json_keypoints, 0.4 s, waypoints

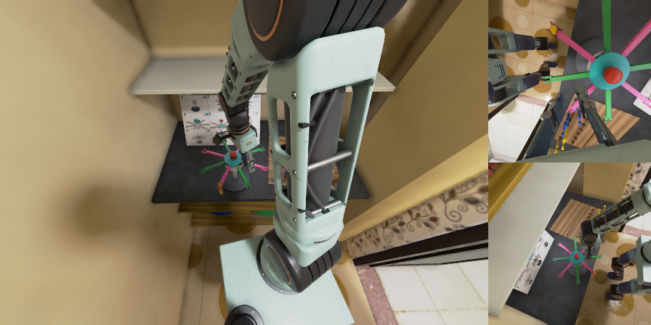R 373 14 218, -9 -15 -98, 95 29 -13, 30. Camera -8 119 752, 59 -13 -80, -22 -98 0
{"arm": {"points": [383.7, 32.2, 336.2, 349.0, 6.8, 221.5, 396.1, 21.3, 214.8]}}

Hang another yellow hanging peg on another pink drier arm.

{"arm": {"points": [405.9, -38.2, 327.8, 362.2, -64.8, 216.4, 410.7, -74.5, 210.8]}}
